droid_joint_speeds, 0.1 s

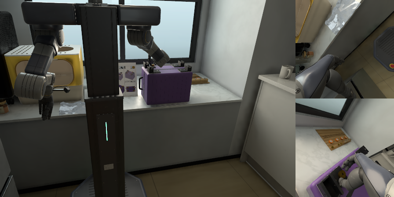R joints 44 59 -55 64 11 -89 70, 600 -457 967, 3 0 -100, 37 -93 1, 28, tips 14 25 124, 24 68 125, 6 68 125, -10 40 59, -22 41 54. L joints -13 -57 17 129 0 -63 -1, 127 305 812, -44 26 -86, -90 -4 44, 96, tips 15 12 123, 21 -106 124, 4 -106 125, -13 -107 122, -28 -104 102. Torso joints 637. Base. Camera -968 48 1392, 87 -26 -41, -27 -96 3

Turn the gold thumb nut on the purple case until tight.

[0.54, -0.18, -0.04, 0.33, 0.70, 0.84, -1.78, 0.70, 0.000, 0.000, 0.000, 0.000, 0.000, 0.000, 0.000, 0.017, -0.002, 0.000, 0.000, 0.000, -0.007, 0.018, 0.001, 0.00, 0.00, 0.00, 0.00, 0.00, 0.00, 0.00, 0.00, 0.000, 0.000, 0.000, 0.000, 0.000, 0.000, 0.000, 0.000, 0.000, 0.000, 0.000, 0.000, 0.000, 0.000, 0.000, 0.000, 0.000, 0.000, 0.00]
